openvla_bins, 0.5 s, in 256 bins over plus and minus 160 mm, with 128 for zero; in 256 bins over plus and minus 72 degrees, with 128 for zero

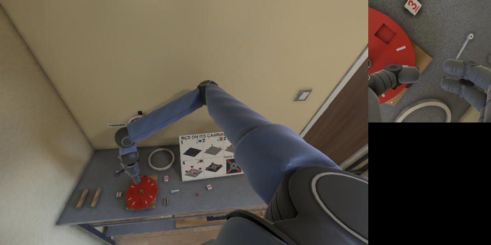R -315 312 806, -25 61 75, -64 -68 34, 32, tips 0 -25 156, 15 29 160, -15 29 160. Base. Camera 840, 0 -77 -63

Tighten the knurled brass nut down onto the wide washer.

131 129 124 128 129 128 54 128 126 129 128 124 128 128 124 128 128 128 128
